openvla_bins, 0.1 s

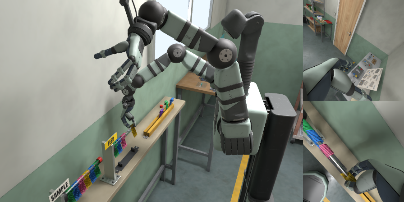R -98 129 1342, 52 84 15, -73 34 59, 16, tips 13 26 104, 20 54 105, 6 54 105, -8 36 47. L -110 -76 611, -86 51 -5, -45 -71 54, 81, tips 13 10 103, 18 -89 104, 3 -89 105, -11 -90 102. Base. Camera 1774, 1 -88 -48

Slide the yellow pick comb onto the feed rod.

128 128 128 128 128 128 2 128 128 128 128 128 128 128 128 128 128 128 128 128 128 128 128 128 128 255 128 128 128 128 128 128 128 128 128 128 128 128 128 128 128
